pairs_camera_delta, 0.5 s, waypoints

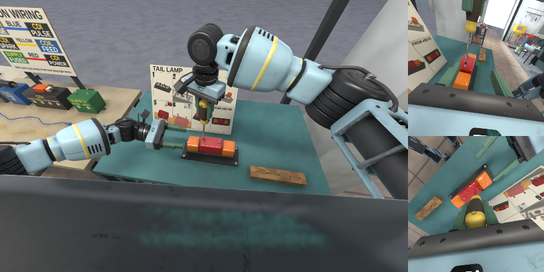R 1 -79 498, -2 63 78, -82 -45 34, 32. L -86 7 565, 99 15 8, -7 79 -61, 70. Base. Head 4 52. Camera 596, 0 -62 -79

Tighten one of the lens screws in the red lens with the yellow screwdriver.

R: position x=+2 y=+2 z=+1 rotation rx=-0.2 ry=+39.4 rz=+50.4 grip=-8 | L: position x=+0 y=-1 z=+0
